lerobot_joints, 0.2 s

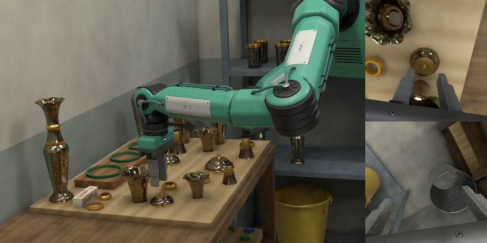R joints 64 27 -105 82 -112 62 -116, 561 -127 746, 0 0 -100, 0 100 0, 110. L joints -40 55 37 108 63 -90 14, 315 631 905, 1 0 -100, -30 95 0, 36. Torso joints 738. Base. Camera -692 1599 1394, 67 -71 -24, -74 -67 -6
{"right_j1.pos": 64.2, "right_j2.pos": 26.5, "right_j3.pos": -104.5, "right_j4.pos": 81.9, "right_j5.pos": -111.8, "right_j6.pos": 62.1, "right_j7.pos": -116.3, "right_grip.pos": 100, "left_j1.pos": -40.1, "left_j2.pos": 55.4, "left_j3.pos": 37.1, "left_j4.pos": 108.1, "left_j5.pos": 62.9, "left_j6.pos": -90.0, "left_j7.pos": 13.6, "left_grip.pos": 32, "t1.pos": 738.1, "forward.pos": 0.0, "left.pos": 0.0, "turn_left.pos": 0.0}

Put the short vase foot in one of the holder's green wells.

{"right_j1.pos": 64.2, "right_j2.pos": 26.5, "right_j3.pos": -104.5, "right_j4.pos": 81.9, "right_j5.pos": -111.8, "right_j6.pos": 62.1, "right_j7.pos": -116.3, "right_grip.pos": 100, "left_j1.pos": -40.1, "left_j2.pos": 55.3, "left_j3.pos": 36.5, "left_j4.pos": 107.7, "left_j5.pos": 62.8, "left_j6.pos": -88.7, "left_j7.pos": 13.9, "left_grip.pos": 32, "t1.pos": 738.6, "forward.pos": 0.0, "left.pos": -0.2, "turn_left.pos": 0.0}
